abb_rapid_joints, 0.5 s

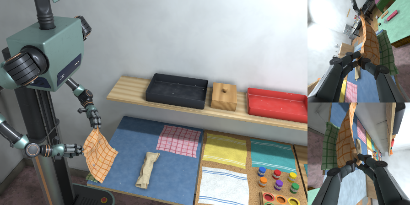R joints -61 1 105 116 -38 -120, 173 -113 967, 73 56 -39, 47 0 88, 0, tips 0 -6 146, 12 4 148, -12 1 146. L joints -55 6 101 111 -48 -112, 172 97 965, 60 -73 -32, -47 -1 -88, 0, tips 0 4 145, 12 -4 147, -12 -3 147. Torso joints 939. Base. Camera 754 -1015 1975, -18 80 -56, 97 23 2
T_ROB_R: MoveAbsJ [-60.9,1.2,104.9,116.0,-37.5,-120.3], vmax, fine, tool0;
T_ROB_R: g_MoveTo 0.0;
T_ROB_R: Set_thumb [0.0,-6.3,145.7];
T_ROB_R: Set_index [11.5,4.0,148.1];
T_ROB_R: Set_middle [-11.5,0.6,145.9];
T_ROB_L: MoveAbsJ [-55.0,6.1,100.8,111.1,-48.2,-112.1], vmax, fine, tool0;
T_ROB_L: g_MoveTo 0.0;
T_ROB_L: Set_thumb [0.0,3.8,145.4];
T_ROB_L: Set_index [11.5,-3.6,147.3];
T_ROB_L: Set_middle [-11.5,-3.4,147.1];
Set_torso [938.9];
Set_base [0.0,0.0,0.0];

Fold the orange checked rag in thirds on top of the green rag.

T_ROB_R: MoveAbsJ [-62.0,1.1,106.8,114.9,-37.2,-119.1], vmax, fine, tool0;
T_ROB_R: g_MoveTo 0.4;
T_ROB_R: Set_thumb [0.0,11.2,136.2];
T_ROB_R: Set_index [11.5,-11.9,139.7];
T_ROB_R: Set_middle [-11.5,-10.8,140.0];
T_ROB_L: MoveAbsJ [-56.0,6.3,102.7,110.6,-47.7,-111.1], vmax, fine, tool0;
T_ROB_L: Set_thumb [0.0,-13.3,136.0];
T_ROB_L: Set_index [11.5,11.0,139.7];
T_ROB_L: Set_middle [-11.5,10.1,140.6];
